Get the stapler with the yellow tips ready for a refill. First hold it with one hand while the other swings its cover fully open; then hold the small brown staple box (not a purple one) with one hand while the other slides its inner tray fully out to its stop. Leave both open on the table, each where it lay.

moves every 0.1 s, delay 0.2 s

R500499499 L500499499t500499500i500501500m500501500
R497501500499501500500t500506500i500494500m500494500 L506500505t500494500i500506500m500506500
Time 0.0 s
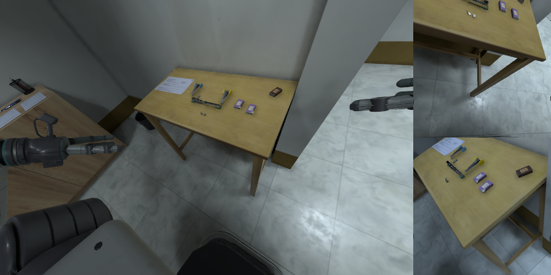C552 R565549299451556567587529539126t500425646i512574647m488574647e614584199 L412562306565564541574460446126t500575645i512426647m488426647e370579206

R492504503497504501500t500512500i500489500m500489500 L515503514500500501500t500488500i500512500m500512500
R488508506496506502500t500511500i500489500m500489500 L525506525t500488500i500512500m500512500
R485510507496507503500t500509499i500490499m500490499 L533508533499499502500t500490500i500511500m500511500
R483511507495508503500t500507500i500489500m500489500 L537509536499499502500t500493500i500511500m500511500e471480543
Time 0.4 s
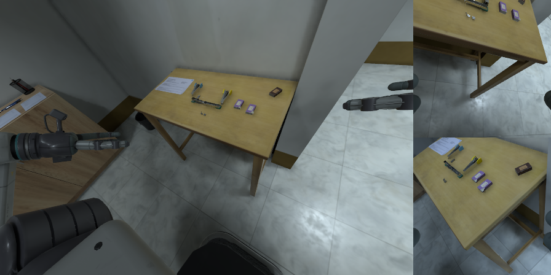C552 R563551301453558567588531535114t500434646i512565647m488565647e614584200 L417563311564565541574460446114t500566646i512435647m488435647e367578209

R481513508494510503500t500506500i500489500m500489500 L539509537500499502500t500495500i500511500m500511500e472476549
R481513509493510503500t500506500i500488500m500488500 L537509536500499502500t500495500i500511500m500511500e476475555
R479513509493510503500t500506500i500489500m500489500 L539509537500499502500t500494500i500511500m500511500e480475562
R480514509493510503500t500507500i500489500m500489500 L539510538500499502500t500493500i500511500m500511500e486474566
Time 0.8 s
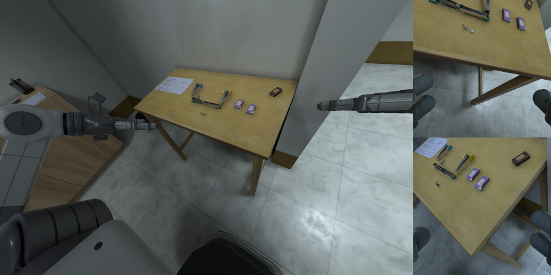C552 R555557305459561568590538520093t500443646i512552647m488552647e613584204 L433568326562567540576462448092t500557646i512448647m488448647e356571226

R481514509494510503500t500508500i500488500m500488500 L538509537500499501500t500492500i500512500m500512500e492474567
R480513509494510503500t500509500i500488500m500488500 L539508537499499502500t500491500i500512500m500512500
R481514509493509503500t500509500i500489500m500489500 L538508537t500491500i500510500m500510500
R481514509493510503500t500509500i500495500m500495500 L539509538500499502500t500491500i500505500m500505500
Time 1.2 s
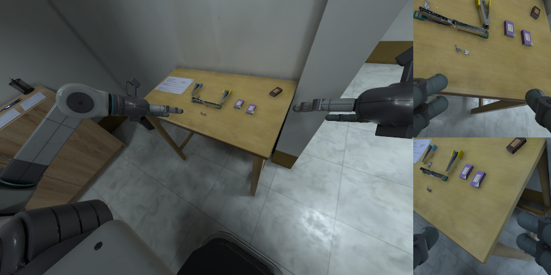C552 R547564309466567567590543502070t500451646i512539647m488539647e610585211 L450573343560570539577463449070t500549646i512462647m488462647e350560253

R481513509493510503500t500509500i500496500m500496500 L538509537500499502500t500491500i500504500m500504500
R480513508493510504500t500511500 L538508536500499503500t500489500
R480514509494510504500t500503499i500495499m500495499 L537508535499498504500t500497499i500505499m500505499
R481514509494510503500t500511498i500490498m500490498 L533509532497497508500t500489497i500510497m500510497
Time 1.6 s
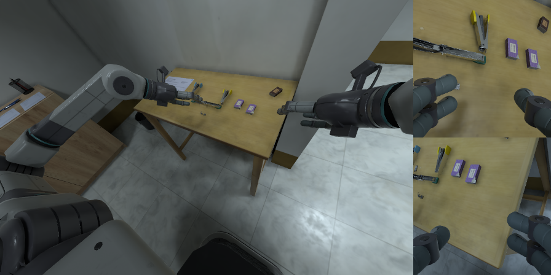C552 R537572314473573563586548482050t500464646i512531647m488531647e603585222 L469578361556573539579465450050t500536646i512469647m488469647e358547287

R481513509493509503500t500501500i500499500m500499500e481504519 L528509527494496513500t500498500i500501500m500501500
R480513509493509503500t500508499i500497500m500497500e479505519 L526510525492496517500t500498501i500497501m500497501
R480514509493510503500t500499501i500505501m500505501 L526511524492496517500t500501501e553479548
R481513509494510503500 L526511523493495517500
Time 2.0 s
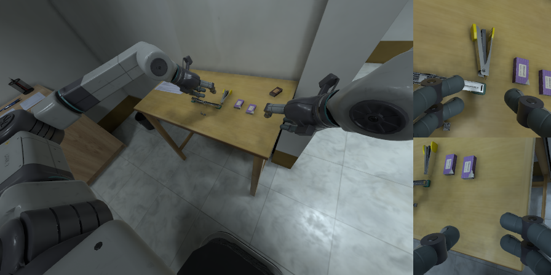C552 R530578318478577559581549467039t500469645i512525646m488525646e598586228 L480583372544583535586474456039t500530645i512474646m488474646e369538304

R484511508495509503500 L526511523493495517500
R486509506496507502500 L523508520494496515500i500499500m500499500
R488508504496506502500 L519507515495497512500
R491505503497504502500 L512504510497498508500
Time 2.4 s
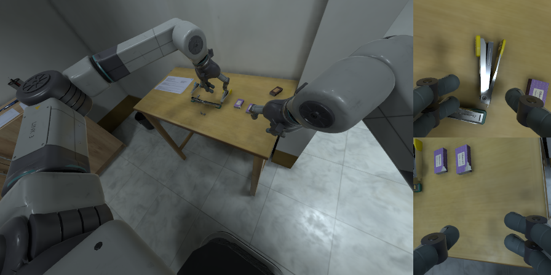C552 R521584322483582555572548450043t500469646i512529647m488529647e588587236 L491589384516595526593494464043t500531646i512471647m488471647e399528324

hold
hold
L500497498500500500500
L501498499
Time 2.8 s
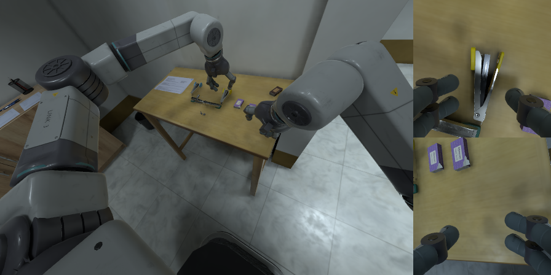C552 R519586324483583553569548446043t500469646i512529647m488529647e586587237 L494591386508597523594500466043t500531646i512470647m488470647e407526327

hold
R500499499
hold
hold
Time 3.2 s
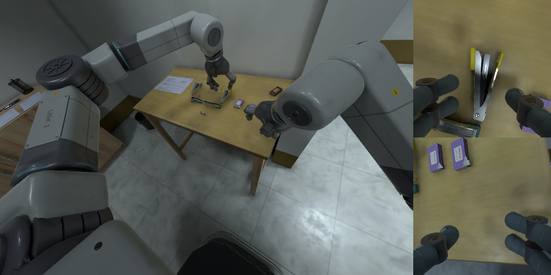C552 R519586324483583553569548446043t500469646i512529647m488529647e586587237 L495591387508597522594500466043t500531646i512470647m488470647e407526327

R500497498 L500496497
L500496497
R500497498
hold
L500498499
